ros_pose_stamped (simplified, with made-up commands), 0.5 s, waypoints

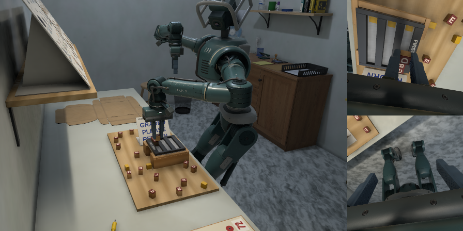R 272 -50 290, 0 0 -100, 0 -100 0, 110. L 372 400 125, 1 0 -100, 95 30 1, 19. Base. Camera 386 1398 628, -7 -92 -39, -100 7 1
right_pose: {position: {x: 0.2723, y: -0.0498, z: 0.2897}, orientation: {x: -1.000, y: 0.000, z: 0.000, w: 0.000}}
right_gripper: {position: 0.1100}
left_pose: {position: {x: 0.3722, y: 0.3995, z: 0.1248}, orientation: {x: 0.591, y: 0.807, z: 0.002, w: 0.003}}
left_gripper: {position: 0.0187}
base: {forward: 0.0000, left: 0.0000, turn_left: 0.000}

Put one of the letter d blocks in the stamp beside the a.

right_pose: {position: {x: 0.2722, y: -0.0498, z: 0.2897}, orientation: {x: -1.000, y: 0.000, z: 0.000, w: 0.000}}
left_pose: {position: {x: 0.3723, y: 0.3998, z: 0.1035}, orientation: {x: 0.590, y: 0.807, z: 0.002, w: 0.003}}
left_gripper: {position: 0.0089}
